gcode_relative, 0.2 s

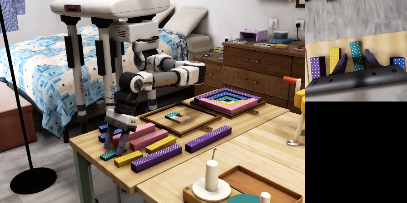R 595 -542 885, -2 -43 -90, -100 5 0, 54. Camera 1337 -1129 1391, -64 68 -35, 74 68 -4

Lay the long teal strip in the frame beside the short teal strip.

G91 G1 X-0.6 Y-0.2 Z-2.5 A0.0 B0.0 C0.0 S45.5
